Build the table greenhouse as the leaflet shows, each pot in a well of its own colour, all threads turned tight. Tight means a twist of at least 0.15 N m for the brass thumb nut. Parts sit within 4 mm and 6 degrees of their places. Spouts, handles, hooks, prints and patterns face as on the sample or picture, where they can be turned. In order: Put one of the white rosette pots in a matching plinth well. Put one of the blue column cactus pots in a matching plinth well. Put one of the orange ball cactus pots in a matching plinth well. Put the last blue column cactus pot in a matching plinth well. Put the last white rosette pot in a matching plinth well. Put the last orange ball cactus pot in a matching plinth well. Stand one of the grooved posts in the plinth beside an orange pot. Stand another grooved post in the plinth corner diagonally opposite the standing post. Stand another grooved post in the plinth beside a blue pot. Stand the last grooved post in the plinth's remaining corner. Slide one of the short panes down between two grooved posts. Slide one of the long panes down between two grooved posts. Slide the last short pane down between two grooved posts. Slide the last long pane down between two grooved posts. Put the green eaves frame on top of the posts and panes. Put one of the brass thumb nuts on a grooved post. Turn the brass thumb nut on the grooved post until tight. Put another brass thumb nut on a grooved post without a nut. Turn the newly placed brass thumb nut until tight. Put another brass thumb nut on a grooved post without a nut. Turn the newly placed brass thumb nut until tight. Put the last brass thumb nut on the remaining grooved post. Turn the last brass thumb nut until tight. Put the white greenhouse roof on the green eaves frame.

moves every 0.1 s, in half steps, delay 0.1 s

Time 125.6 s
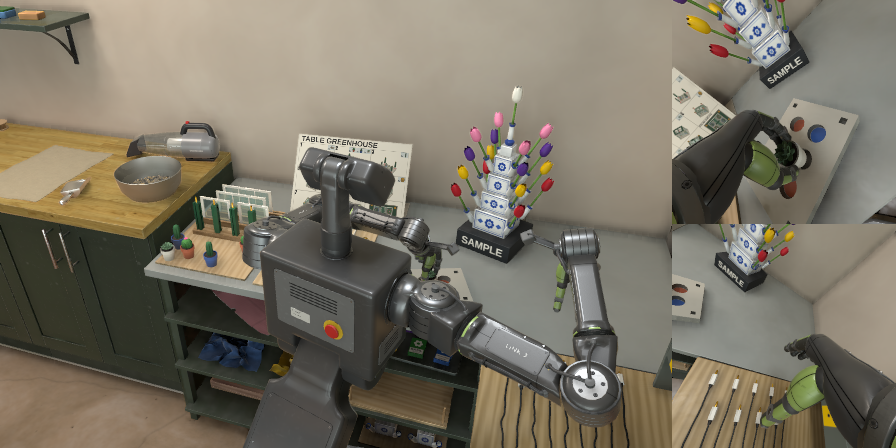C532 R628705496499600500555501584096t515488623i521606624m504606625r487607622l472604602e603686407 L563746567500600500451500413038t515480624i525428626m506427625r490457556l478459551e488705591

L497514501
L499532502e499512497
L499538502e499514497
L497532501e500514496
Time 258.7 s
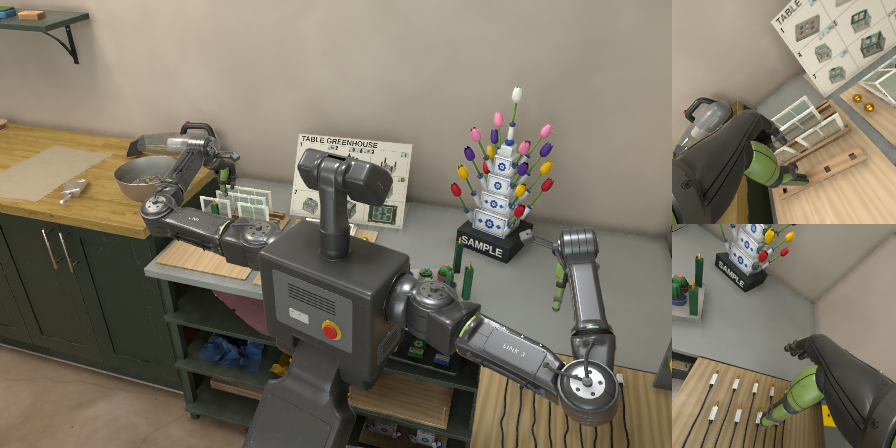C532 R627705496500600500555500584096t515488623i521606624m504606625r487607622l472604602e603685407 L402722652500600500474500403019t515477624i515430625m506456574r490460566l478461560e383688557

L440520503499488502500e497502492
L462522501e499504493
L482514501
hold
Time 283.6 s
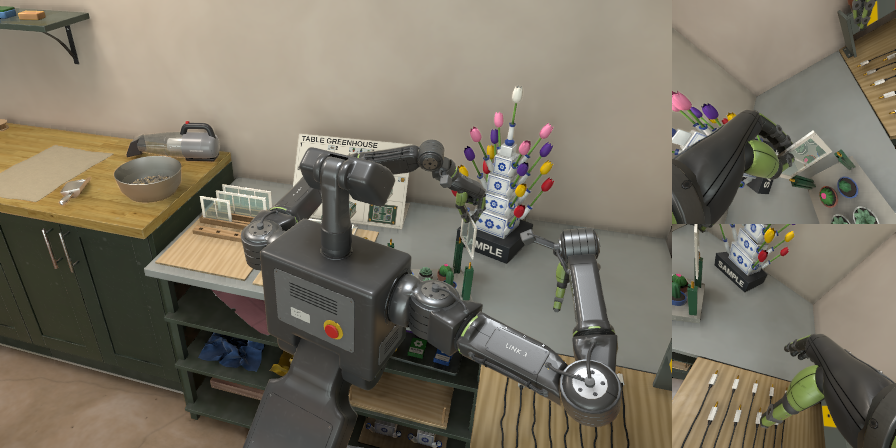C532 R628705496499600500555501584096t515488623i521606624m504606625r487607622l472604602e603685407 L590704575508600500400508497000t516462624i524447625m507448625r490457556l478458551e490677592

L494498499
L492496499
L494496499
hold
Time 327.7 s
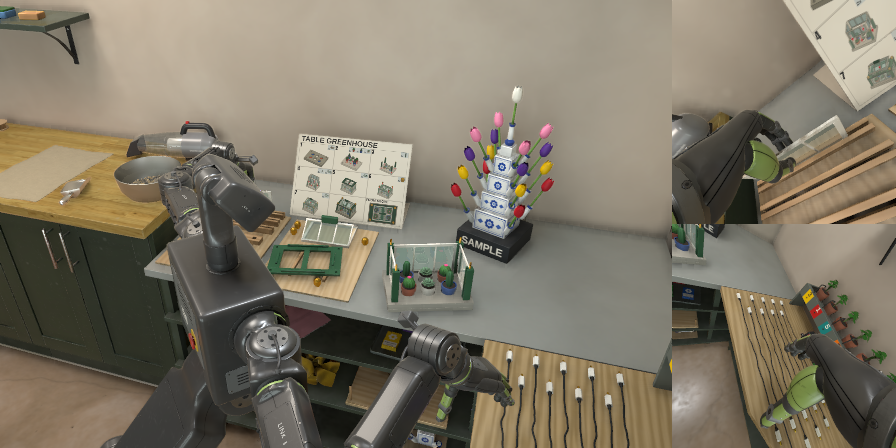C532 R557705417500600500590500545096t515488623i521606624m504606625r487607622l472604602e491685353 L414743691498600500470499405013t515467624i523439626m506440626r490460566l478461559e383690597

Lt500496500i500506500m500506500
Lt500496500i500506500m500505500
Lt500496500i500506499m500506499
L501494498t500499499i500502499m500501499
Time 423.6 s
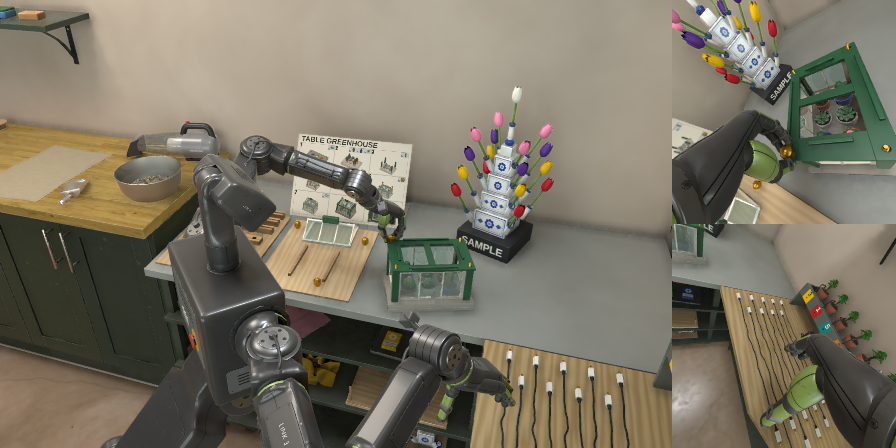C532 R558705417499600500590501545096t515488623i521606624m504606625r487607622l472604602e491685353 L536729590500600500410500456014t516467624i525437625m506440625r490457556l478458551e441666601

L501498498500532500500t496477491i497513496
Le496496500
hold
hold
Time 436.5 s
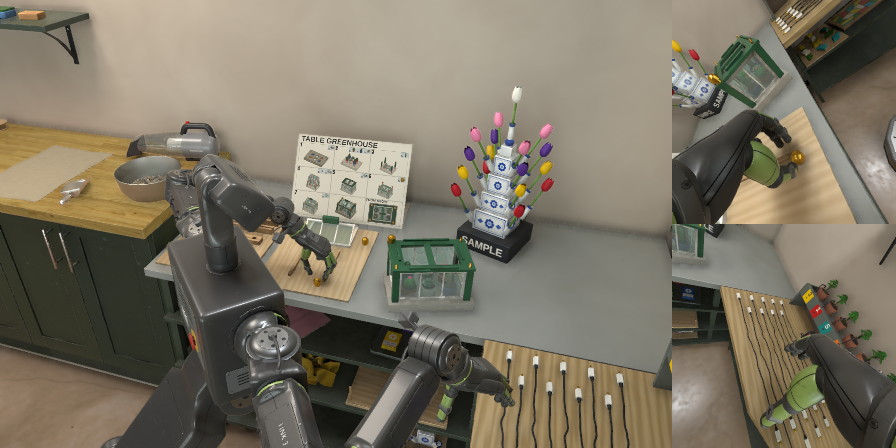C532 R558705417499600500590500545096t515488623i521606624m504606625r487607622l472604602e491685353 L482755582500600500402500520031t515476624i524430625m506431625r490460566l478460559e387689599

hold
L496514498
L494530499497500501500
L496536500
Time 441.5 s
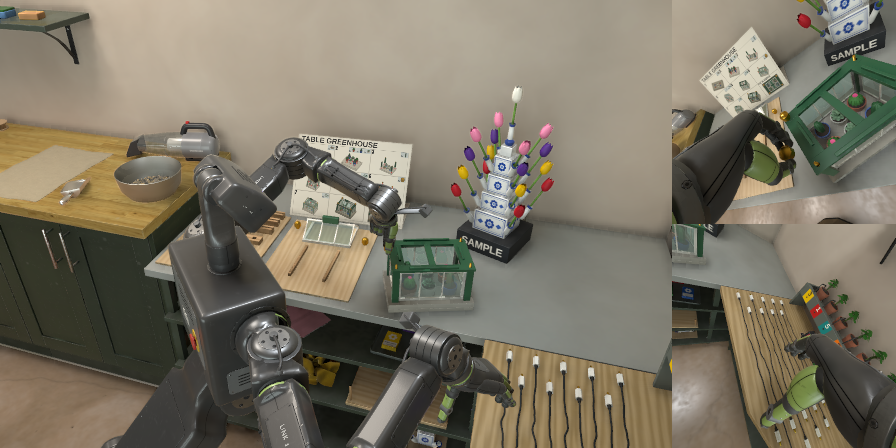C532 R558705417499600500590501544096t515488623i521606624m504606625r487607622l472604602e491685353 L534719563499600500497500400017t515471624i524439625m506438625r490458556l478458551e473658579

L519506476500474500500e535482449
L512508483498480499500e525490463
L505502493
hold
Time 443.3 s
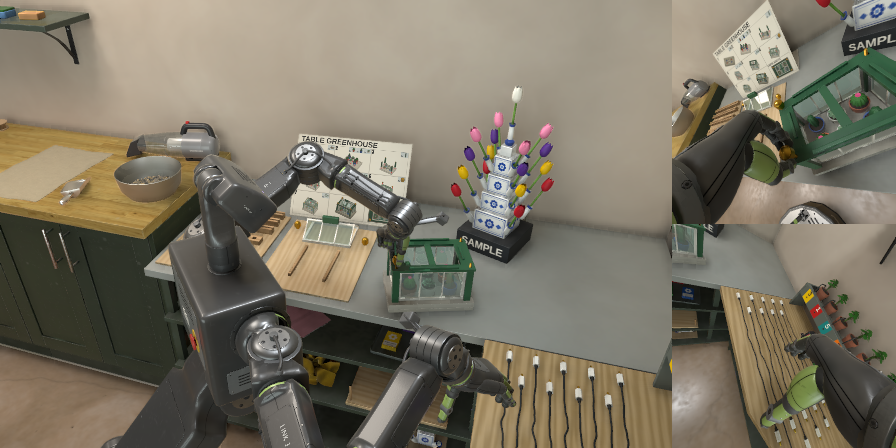C532 R558705417499600500590501544096t515488623i521606624m504606625r487607622l472604602e491685353 L538726558499600500515500401017t515470624i524439625m506438625r490457556l478458551e479658572

hold
hold
hold
L497500501500506500500t502491498i499505499m500504499
L497502501500518500500t502492499m500503499
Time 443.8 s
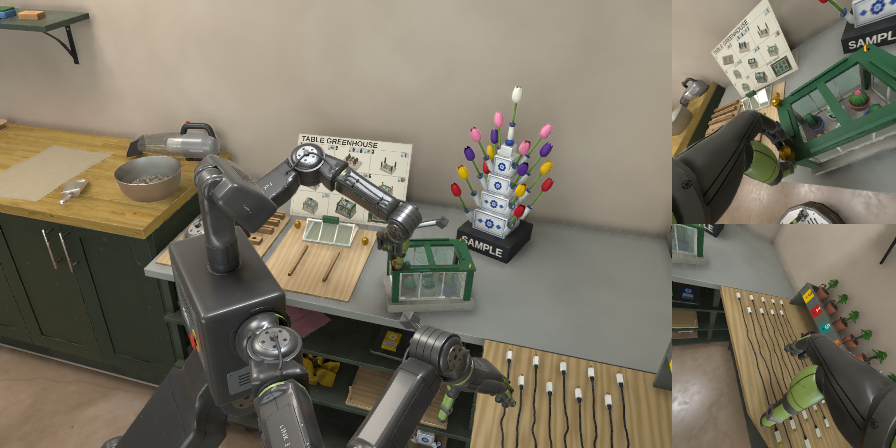C532 R558705417499600500590501545096t515488623i521606624m504606625r487607622l472604602e491685353 L538727558499600500515500401017t515470624i524439626m506438625r490457556l478458551e479659572

L497502501500550500500t501493499e475486524
L496500500501582498500t501493498i500504498
L495500502501598498500t500494498m500502499r500500501
L495498502500602500500t500496499i500503499m500501500r500501502l501501501e430500562
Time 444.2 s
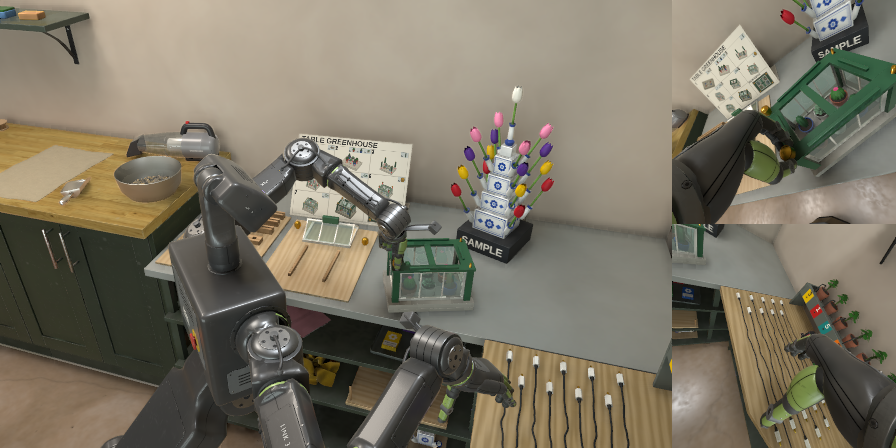C532 R558705417499600500590501545096t515488623i521606624m504606625r487607622l472604602e491685353 L538728558500600500471500404018t516471624i524439625m506438625r490457556l478458551e471657581

L497498501500602500500t500495499l501501502
L498498499500600500500e429514555
L498498499500600500500
L497498501500598500500e439522541
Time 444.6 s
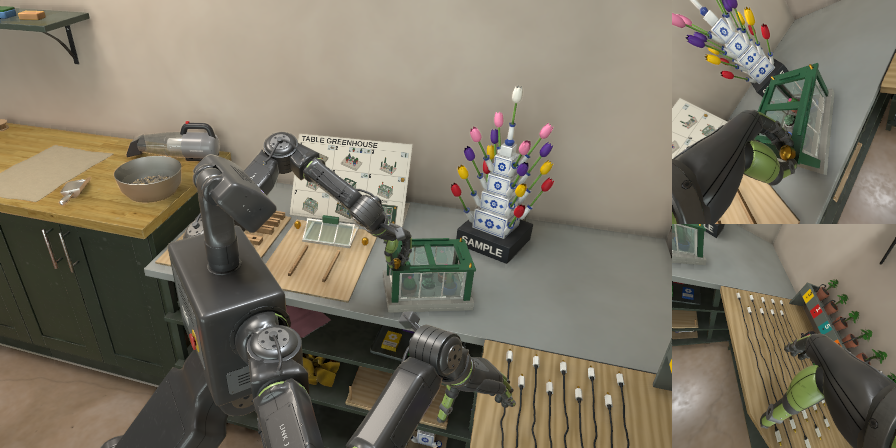C532 R558705417499600500590501544096t515488623i521606624m504606625r487607622l472604602e491685353 L538728558499600500413499451018t516471624i525439626m506438625r490458558l479459553e456660593

L498498504498586499500e453514528
L498498504498578499500
L499498502498572499500
L498498504498572499500e492532514
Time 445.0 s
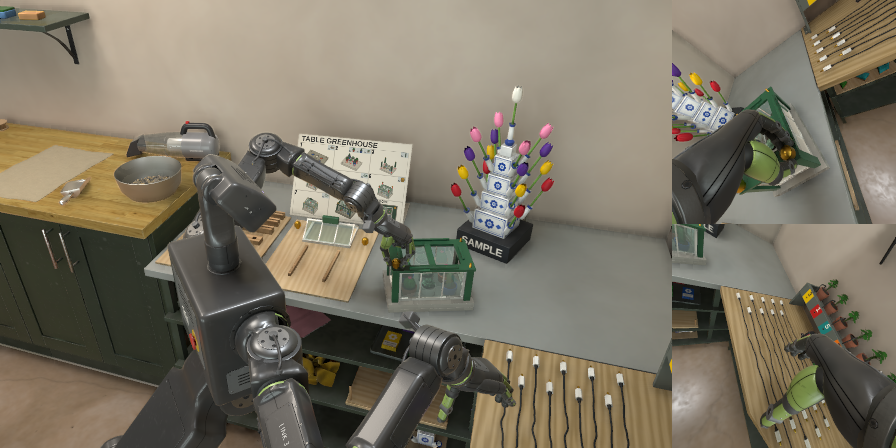C532 R558705417499600500590501545096t515488623i521606624m504606625r487607622l472604602e491685353 L538728558499600500400499505018t516471624i525438626m506438625r490458558l479459553e449662597

L498498504501572498500
L498498504501572498500
L498498504500578500500e527544498
L497498501500584500500
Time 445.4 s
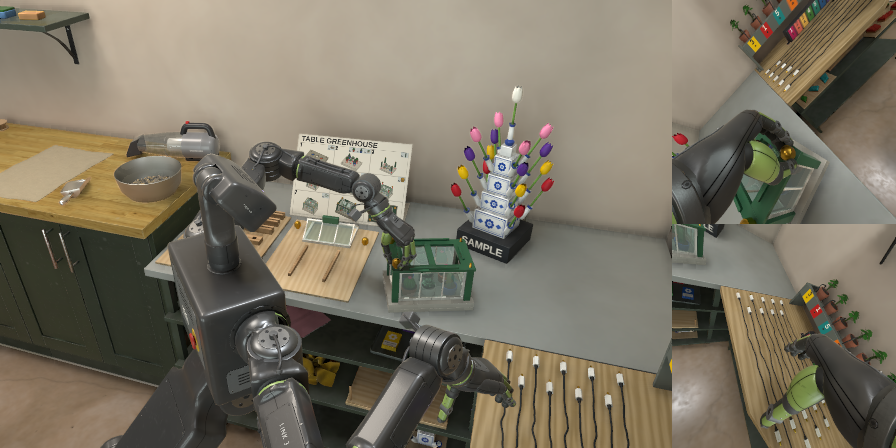C532 R558705417499600500590501545096t515488623i521606624m504606625r487607622l472604602e491685352 L538728558499600500421499561018t516471624i525438626m506438625r490458558l479459553e451673599

L497500501500592500500
L499500502500598500500e574530464
L499498502501602498500
L499500502501604498500e590508436
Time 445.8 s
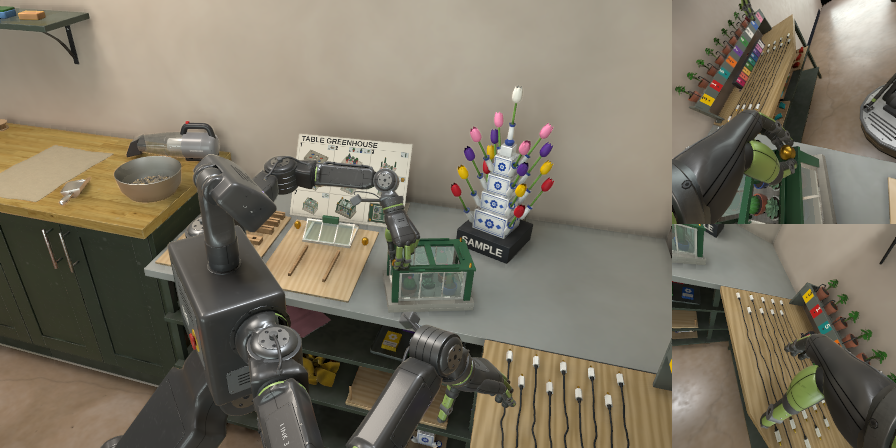C532 R558705417499600500590501545096t515488623i521606624m504606625r487607622l472604602e491685353 L538728558499600500478500597018t516471624i525438626m506438625r490458558l479459553e466680592

L497500501500602500500
L497498503502598501500
L497498503503568499500
L497498501503530499500
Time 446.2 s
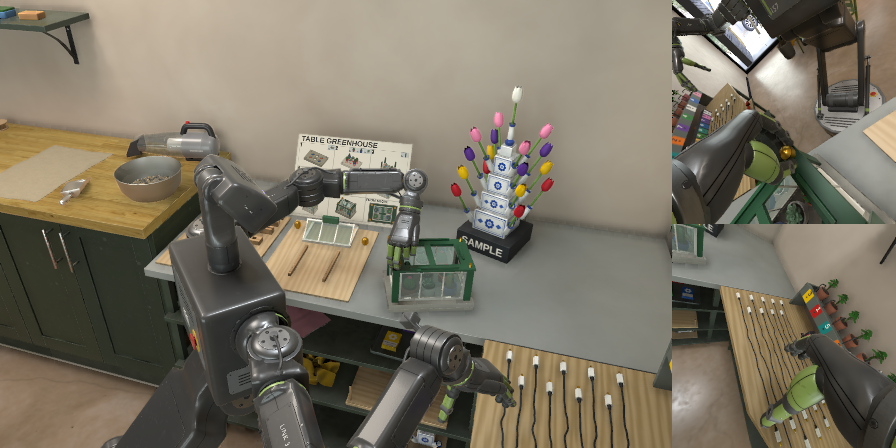C532 R558705417499600500590501544096t515488623i521606624m504606625r487607622l472604602e491685353 L538728558499600499542501591018t516471624i525438626m506438625r490458558l479459553e479681580

hold
Lt499495499i499504499m500502499
hold
hold
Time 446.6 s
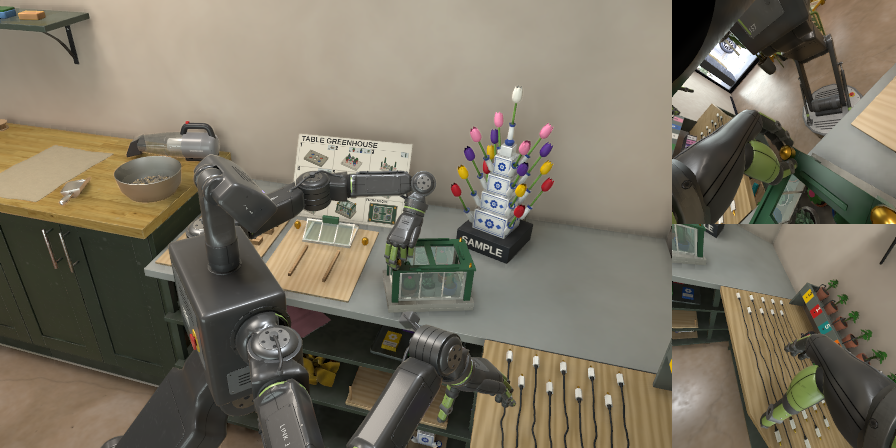C532 R558705417499600500590501545096t515488623i521606624m504606625r487607622l472604602e491685353 L538728559500600500553501585018t516471624i525438626m506438625r490458558l479459553e482681577

L497498503500494500500t500497499i499502499
L497498503500482500500t500499500i500501500m500501500
L497498503500448500500t500502500i500498500m500498500e462494543
L497498503500414500500t501504500i500496500m500496500
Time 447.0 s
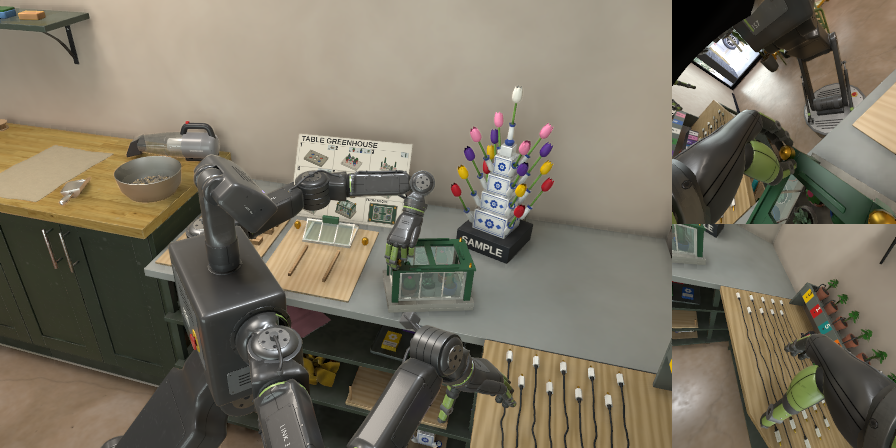C532 R558705417499600500590501544096t515488623i521606624m504606625r487607622l472604602e491685353 L538728558499600500544500590019t515472624i524438626m506437625r490458558l479459553e478680581

L495498502500398500500t501505500i500495500m500495500
L496498500500396500500t500502500e406488567
L496496498498394499500
L496496498499394497500i500497500m500499500r500500501l500500501e417468543
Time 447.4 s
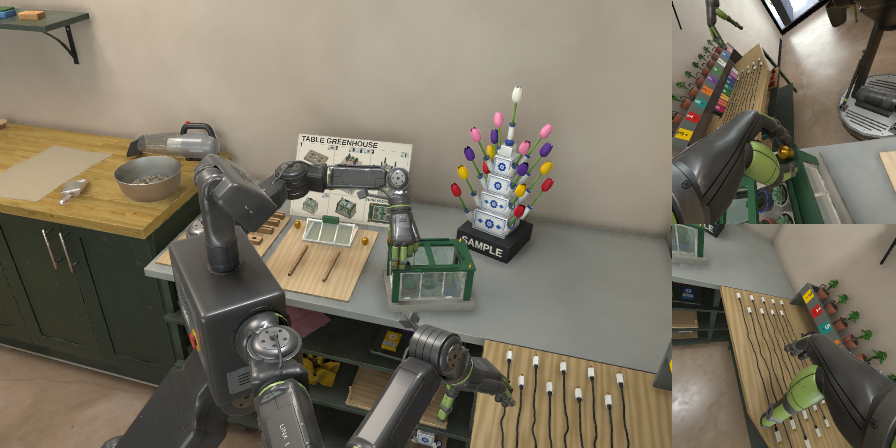C532 R558705417499600500590501545096t515488623i521606624m504606625r487607622l472604602e491685353 L538728559499600501482499598028t516476624i524434626m507432626r490458558l479459553e464679593

L498498499499404497500r500501504l500500503
L499498497499416497500i499499500r500501505e455444509
L497498497498420499500r500501505l500500503
L496496498498426499500r500501503
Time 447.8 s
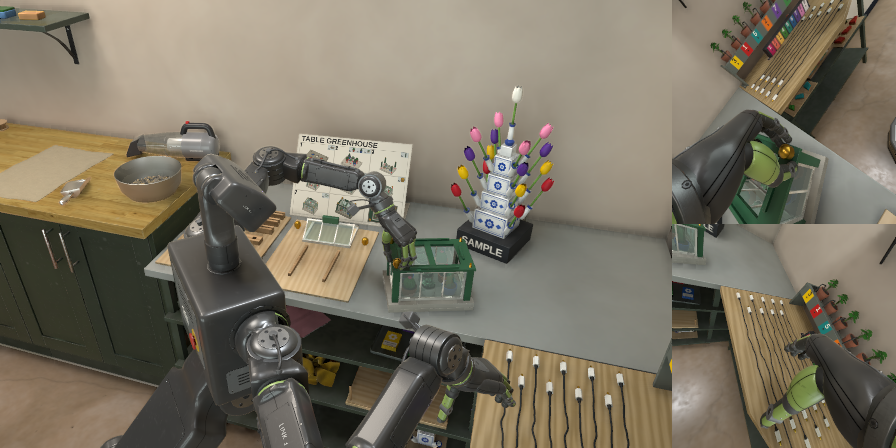C532 R558705417499600500590501544096t515488623i521606624m504606625r487607622l472604602e491685353 L538728558499600501417499556029t516475624i524431626m507431626r490459563l478459556e449667598

L498498499498430499500r500500502l500500502
L498498499500432500500e504462484
L497498501500428500500r500500501l500501501e515490489
L499498502500424500500
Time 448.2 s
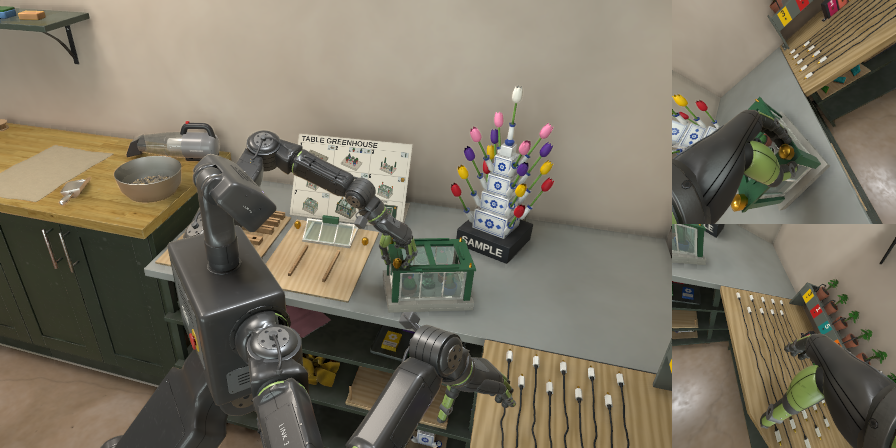C532 R558705417499600500590501544096t515488623i521606624m504606625r487607622l472604602e491685353 L538728558499600500401499514029t516475624i524432626m507431626r490459565l478459558e448660596

L499498502498416499500l500501501
L500498500498406499500
L500498500500398500500
L500498500500396500500l501500501e576480439
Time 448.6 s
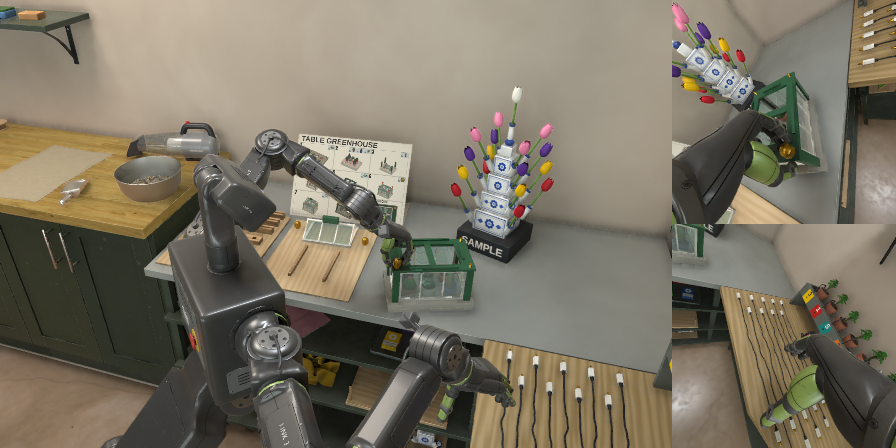C532 R558705417499600500590501545096t515488623i521606624m504606625r487607622l472604602e491685353 L537728558499600499411499454029t516475624i524432626m507431626r490460566l478461559e456657591

L497498501500394500500
L497498501499394502500
L497500501499394502500e569508436
L497500501499396502500
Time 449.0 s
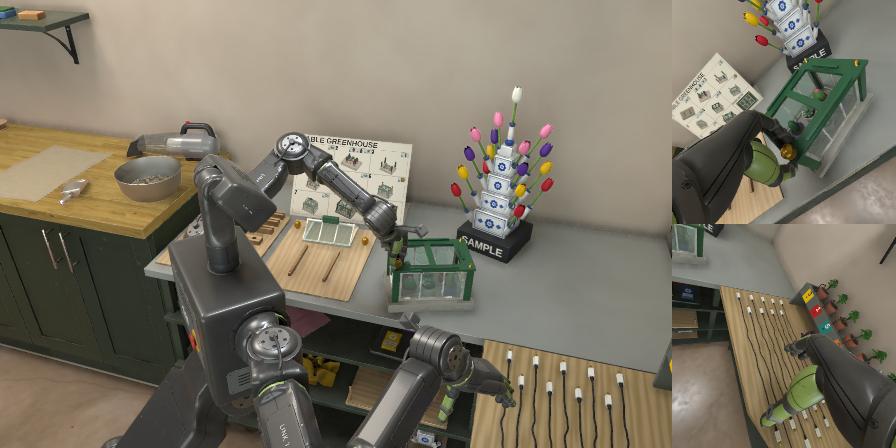C532 R558705417499600500590501544096t515488623i521606624m504606625r487607622l472604602e491685353 L538728558500600500479500402029t516475624i524432626m507431626r490460566l479461560e475655575

L498498499500420500500
L498500499500460500500
hold
hold
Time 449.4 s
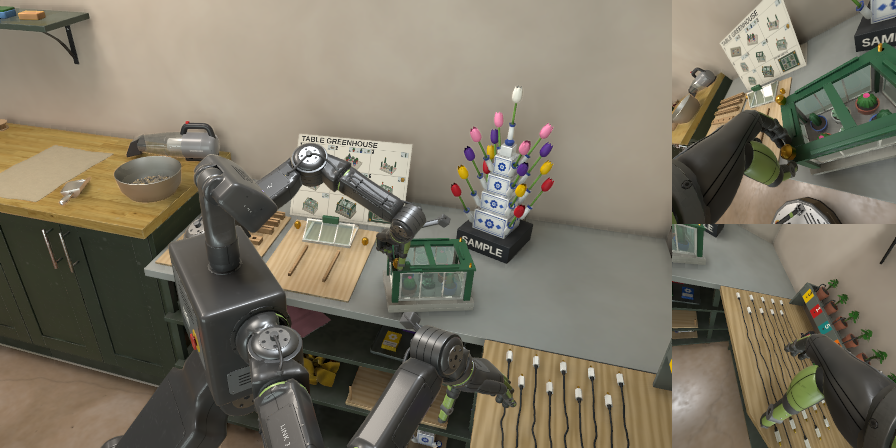C532 R558705417499600500590501544096t515488623i521606624m504606625r487607622l472604602e491685353 L538728558499600500526501403029t516475624i524432626m507431626r490460566l479461560e481658570

hold
L500498500498508499500t499495500i500506500m500506500
L501498498498520499500
L500498500500554500500t500495500m500505500e474480519
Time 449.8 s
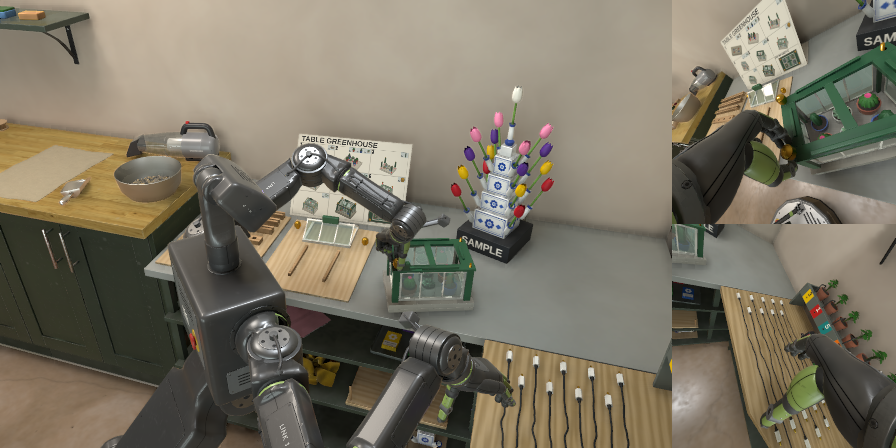C532 R558705417499600500590501545096t515488623i521606624m504606625r487607622l472604602e491685353 L538728558500600500522500402024t515473624i524435626m507434626r490460566l479461560e480658570

L497498501500588500500t500499499i500502499m500501499
L495498502500606500500t501496499i500503499m500501499r500500498l500500498
L495498502501610498500r500500497e429494565
L496498500501610498500t500495499i500503499m500502499l500500497
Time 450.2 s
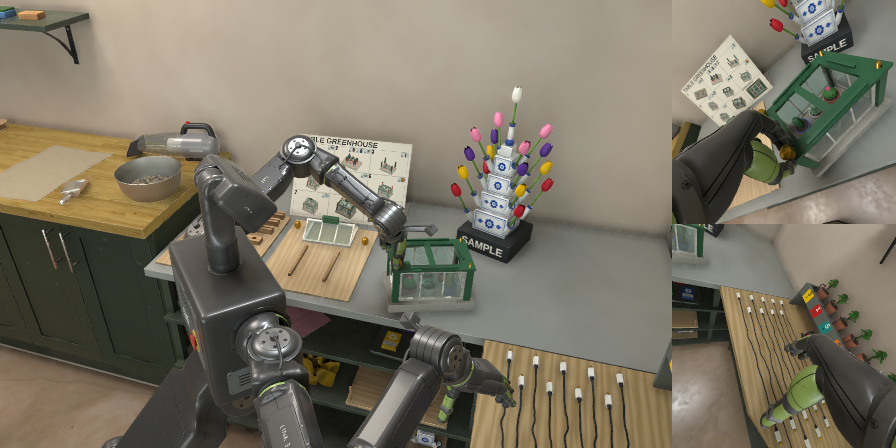C532 R558705417499600500590501544096t515488623i521606624m504606625r487607622l472604602e491685353 L538728558499600500468499405019t515471624i524437625m506437625r490460566l479461559e472655578

L496498498500610500500t499495499i499503499r500500497e423514563
L498498499500606500500i499504499r500500497l500500498
L497496501498604499500l500500498e436520544
L497496501498592499500r500499498l500499498
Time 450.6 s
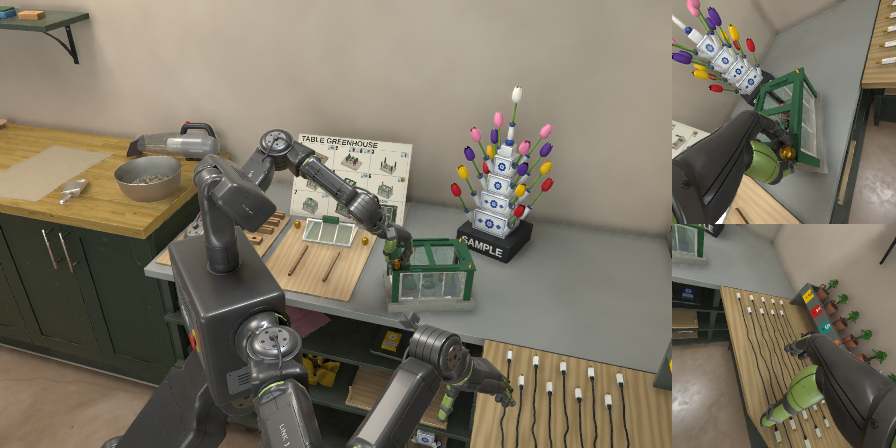C532 R558705417499600500590501545096t515488623i521606624m504606625r487607622l472604602e491685353 L538728558499600501406499467018t515470624i524437625m506437625r490460561l479461556e453658593

L499496502499578497500e466518523
L499498502499572497500
L499496502498572499500e491554522
L498496504500572500500t500496499i500502499m500502500r499499499l500500499e501582522
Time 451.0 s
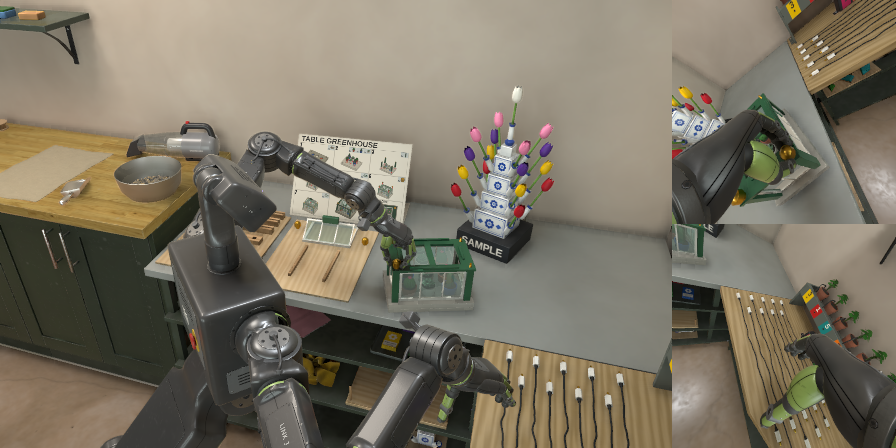C532 R558705417499600500590501544096t515488623i521606624m504606625r487607622l472604602e491685353 L538728557499600500402499519018t515470624i524438625m506437625r491459560l479460554e448662597

L498498506500574500500
L496498505500580500500t500497499i500502500
L497498501501588498500r500500501l501500501
L498498499501594498500t499496499
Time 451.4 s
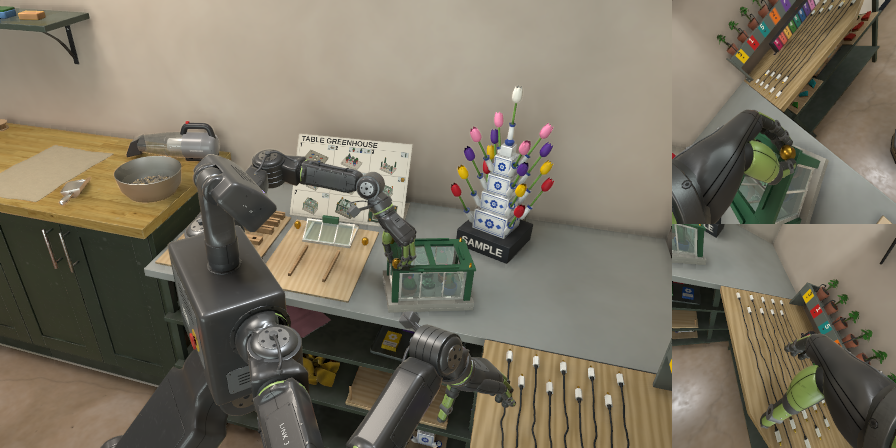C532 R558705417499600500590501544096t515488623i521606624m504606625r487607622l472604602e491685353 L538728558499600500427499568018t515470624i524437625m507437625r490458559l478460554e451677599

L497498501500602500500t499494499i499503499e578524459
L499498502500610500500m500503499l500500499
L499498502501612498500i499503499r500500499e593502429
L498498499501588498500
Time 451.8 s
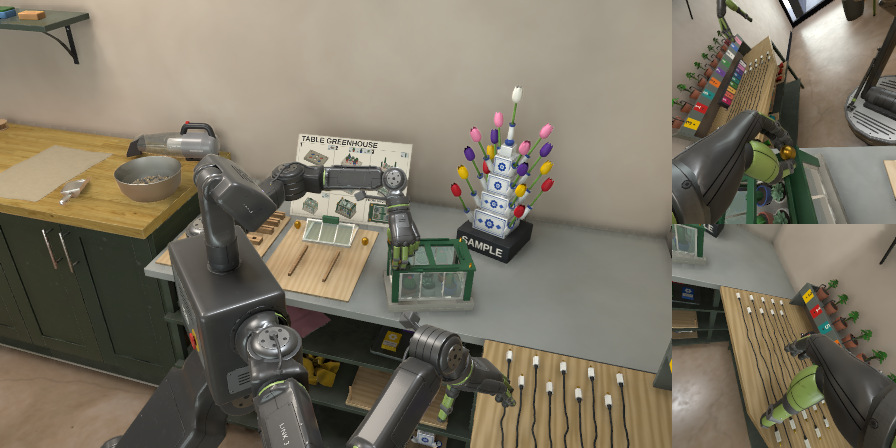C532 R558705417499600500590501545096t515488623i521606624m504606625r487607622l472604602e491685353 L538728558499600499503501600018t515470624i524438625m507437625r490458560l479460554e472683587

L496498500502546501500
L495498502502514501500t500495499
Lt500496499m500502499
Lr500500501l501500501
